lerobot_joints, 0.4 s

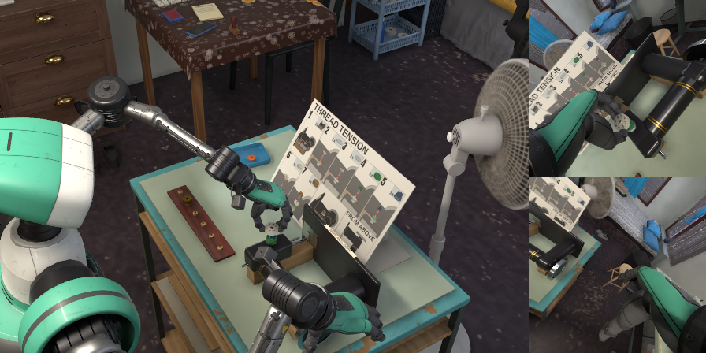R joints 14 83 37 111 86 -98 16, 407 -436 350, 0 0 -100, 100 0 0, 96, tips 15 -12 123, 21 106 124, 4 106 125, -13 107 122, -28 104 102. L joints 114 31 -103 103 70 -61 61, 541 0 169, 1 0 -100, -94 34 -1, 25, tips 15 -27 124, 24 -68 125, 6 -66 125, -10 -43 56, -22 -42 51. Torso joints 235. Base. Camera -6 -906 1222, 38 66 -65, 87 -50 0
{"right_j1.pos": 14.2, "right_j2.pos": 82.6, "right_j3.pos": 37.4, "right_j4.pos": 110.6, "right_j5.pos": 86.3, "right_j6.pos": -98.4, "right_j7.pos": 16.1, "right_grip.pos": 100, "right_thumb_x.pos": 14.9, "right_thumb_y.pos": -12.0, "right_thumb_z.pos": 123.1, "right_index_x.pos": 21.1, "right_index_y.pos": 105.6, "right_index_z.pos": 124.2, "right_middle_x.pos": 3.9, "right_middle_y.pos": 106.3, "right_middle_z.pos": 125.3, "right_ring_x.pos": -12.5, "right_ring_y.pos": 106.7, "right_ring_z.pos": 121.6, "right_little_x.pos": -28.2, "right_little_y.pos": 104.3, "right_little_z.pos": 102.2, "left_j1.pos": 113.5, "left_j2.pos": 30.7, "left_j3.pos": -102.8, "left_j4.pos": 102.7, "left_j5.pos": 70.1, "left_j6.pos": -60.8, "left_j7.pos": 60.6, "left_grip.pos": 26, "left_thumb_x.pos": 15.0, "left_thumb_y.pos": -27.4, "left_thumb_z.pos": 123.9, "left_index_x.pos": 23.9, "left_index_y.pos": -68.2, "left_index_z.pos": 125.4, "left_middle_x.pos": 6.4, "left_middle_y.pos": -66.1, "left_middle_z.pos": 125.1, "left_ring_x.pos": -10.0, "left_ring_y.pos": -43.2, "left_ring_z.pos": 55.8, "left_little_x.pos": -21.8, "left_little_y.pos": -41.6, "left_little_z.pos": 51.1, "t1.pos": 235.3, "forward.pos": 0.0, "left.pos": 0.0, "turn_left.pos": 0.0}

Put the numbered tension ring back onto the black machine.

{"right_j1.pos": 14.2, "right_j2.pos": 82.6, "right_j3.pos": 37.4, "right_j4.pos": 110.6, "right_j5.pos": 86.3, "right_j6.pos": -98.4, "right_j7.pos": 16.1, "right_grip.pos": 100, "right_thumb_x.pos": 14.9, "right_thumb_y.pos": -12.0, "right_thumb_z.pos": 123.1, "right_index_x.pos": 21.1, "right_index_y.pos": 105.6, "right_index_z.pos": 124.3, "right_middle_x.pos": 3.9, "right_middle_y.pos": 106.3, "right_middle_z.pos": 125.3, "right_ring_x.pos": -12.6, "right_ring_y.pos": 106.7, "right_ring_z.pos": 121.6, "right_little_x.pos": -28.2, "right_little_y.pos": 104.3, "right_little_z.pos": 102.2, "left_j1.pos": 113.0, "left_j2.pos": 30.6, "left_j3.pos": -103.0, "left_j4.pos": 102.7, "left_j5.pos": 69.4, "left_j6.pos": -60.5, "left_j7.pos": 61.0, "left_grip.pos": 31, "left_thumb_x.pos": 14.8, "left_thumb_y.pos": -24.6, "left_thumb_z.pos": 124.3, "left_index_x.pos": 24.1, "left_index_y.pos": -71.3, "left_index_z.pos": 125.7, "left_middle_x.pos": 6.4, "left_middle_y.pos": -69.4, "left_middle_z.pos": 125.3, "left_ring_x.pos": -10.4, "left_ring_y.pos": -42.8, "left_ring_z.pos": 55.6, "left_little_x.pos": -21.2, "left_little_y.pos": -40.8, "left_little_z.pos": 51.5, "t1.pos": 235.3, "forward.pos": -0.1, "left.pos": 0.0, "turn_left.pos": 0.0}
